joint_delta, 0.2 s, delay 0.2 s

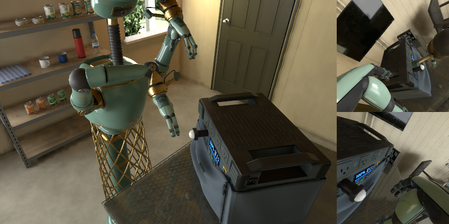R joints 141 17 71 96 97 83 -69, 430 -46 215, 16 22 -96, 83 -56 0, 58, tips 13 4 104, 17 74 105, 3 75 105. L joints 161 20 86 63 116 111 -133, 311 104 398, 0 0 -100, -100 0 0, 81, tips 13 10 103, 18 -89 104, 3 -89 105. Torso joints 769. Camera 865 -484 699, -60 57 -57, 69 72 0

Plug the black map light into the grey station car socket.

R520550499556506509502501t499500500i500500500m500500500 L499500499499499500499500
